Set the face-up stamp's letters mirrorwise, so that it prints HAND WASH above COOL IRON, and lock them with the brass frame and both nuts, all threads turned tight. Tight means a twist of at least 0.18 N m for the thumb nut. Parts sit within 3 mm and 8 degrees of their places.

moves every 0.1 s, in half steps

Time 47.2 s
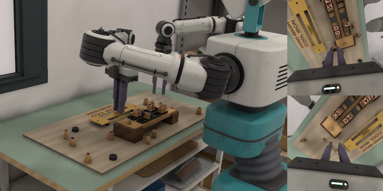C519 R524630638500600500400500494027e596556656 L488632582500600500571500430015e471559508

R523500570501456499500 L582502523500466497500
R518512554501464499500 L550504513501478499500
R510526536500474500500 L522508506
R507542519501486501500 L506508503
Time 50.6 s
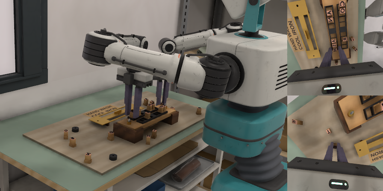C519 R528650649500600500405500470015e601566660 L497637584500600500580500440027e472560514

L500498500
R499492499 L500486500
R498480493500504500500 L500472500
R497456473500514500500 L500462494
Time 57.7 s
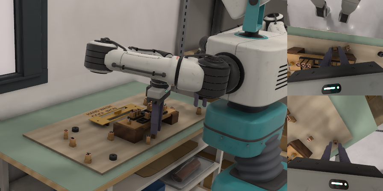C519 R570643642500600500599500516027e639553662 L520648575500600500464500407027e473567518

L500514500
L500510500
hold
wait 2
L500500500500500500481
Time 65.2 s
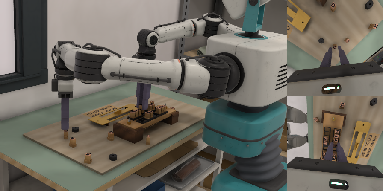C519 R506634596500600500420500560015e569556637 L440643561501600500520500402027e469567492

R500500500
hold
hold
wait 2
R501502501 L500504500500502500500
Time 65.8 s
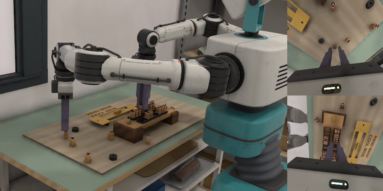C519 R506634596500600500420500560015e569556637 L440643561501600500520500402027e469567492

R501504501 L501508501500504500500
R500506503 L501508501
R499508501 L500508500
R500510500 L500512500
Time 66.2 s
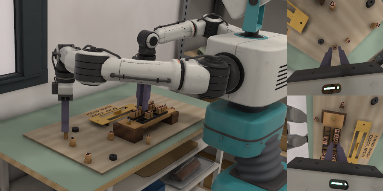C519 R507635597500600500420500560015e569557637 L440645561501600500518500402027e469568493

R500512500 L500516500
R500510500 L500516500
R500508500 L500516500
R500504500 L500512500
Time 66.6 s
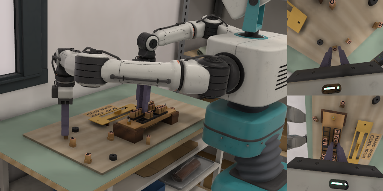C519 R507637597500600500420500560015e569558637 L440649561501600500518500402027e469570493

L500508500e500496500
hold
L500502500
hold
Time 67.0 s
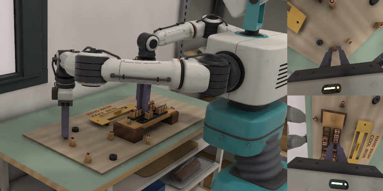C519 R507637597500600500420500560015e569557637 L440650561500600500518500402027e469569493

hold
R500502500500500500512 L500500500500500500481
hold
hold
hold
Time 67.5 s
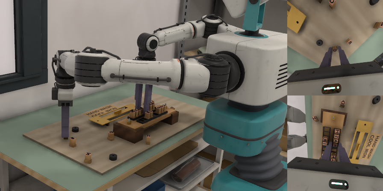C519 R507637597500600500420500560027e569558637 L440650561500600500518500402026e469569493

hold
hold
R500496500 L500498500
R500486500 L509494502500498500500
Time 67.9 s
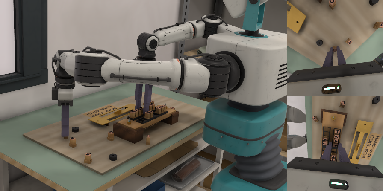C519 R507637597500600500420500560027e569557637 L441649561501600500518500402015e469569493

R501474501 L522482506501494501500
R509464505 L550456516501484501500
R518460510 L582432525500474500500
R531474520 L609418534499466499500e502460513
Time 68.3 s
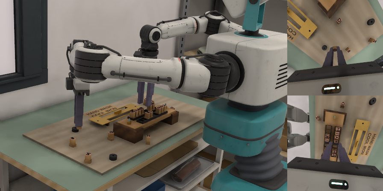C519 R509629598499600500420499560027e571554639 L454638565499600501533501406015e470566491

R544492529e538488532 L627418539499462499500e504456522
R557500538 L632438538499460499500e503466535
R566500543 L631462540500458497500e504472547
R566500543 L632484541498458496500e504480558
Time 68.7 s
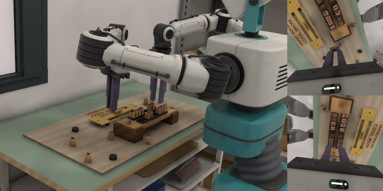C519 R522629607499600500420499560027e582552648 L482627574499600500560501420015e470558498

R559500539 L631496540500460497500e509480570
R545500530 L617506535500464497500
R534502522 L596514528501468499500
R519504512 L563526519501480499500
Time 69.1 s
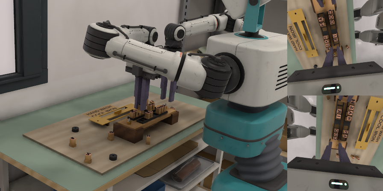C519 R531629613499600500420499560027e593552654 L506629581499600500578501438015e473555512

R509504505 L533532511500490497500
R501504501 L513526504500496497500
L501516501
hold
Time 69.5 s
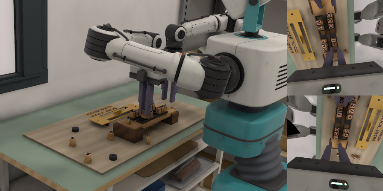C519 R532630613500600500420500560027e594552655 L509633582500600500580500440015e473557516

hold
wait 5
L500502500
L500504500
L500506500
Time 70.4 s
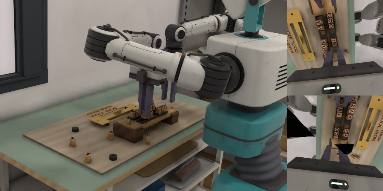C519 R532630613500600500420500560027e594552655 L509634582500600500580500440015e473557516

L500508500
L500510500
L500512500
L500510500
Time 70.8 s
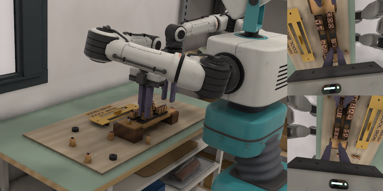C519 R532630613500600500420500560027e594552655 L509636582500600500580500440015e473559516

L499508501
hold
hold
L500500500500500500512
hold
